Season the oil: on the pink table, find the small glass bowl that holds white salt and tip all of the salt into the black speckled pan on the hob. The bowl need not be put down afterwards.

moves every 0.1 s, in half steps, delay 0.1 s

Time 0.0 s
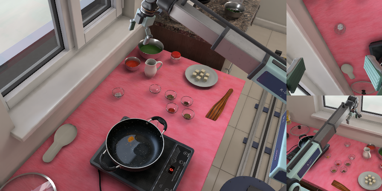C548 R504681507475597502563518425096e538633493

hold
R499502498503496501500
R498506497505490501500
R498516492511480503500
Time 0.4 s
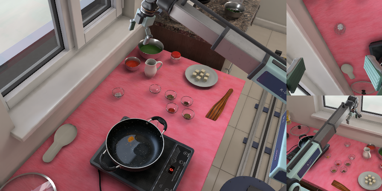C548 R504681507475597502563518425096e538633492

R495528487519468505500
R494548478527452507500
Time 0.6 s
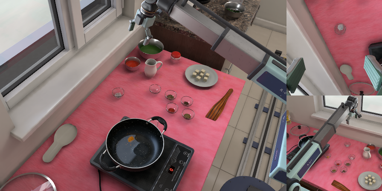C548 R503682506475597502565519427096e538634491

R492566470535440505500
R493586465539430503500
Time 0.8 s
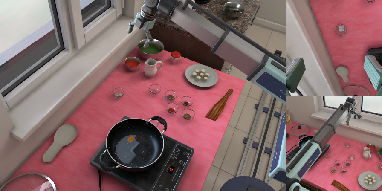C548 R503685505472596506574525437096e539637488

R493602460542426501500
R495612459541424499500
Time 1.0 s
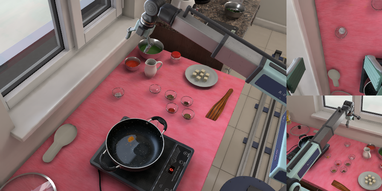C548 R502692502470595511584532455096e540643483

R494622457542422496500
R493628460540422493500
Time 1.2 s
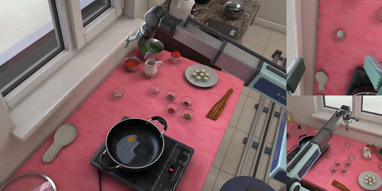C548 R501701499467593515591536478096e541652478

R492632463540422489500
R491632464539422487500
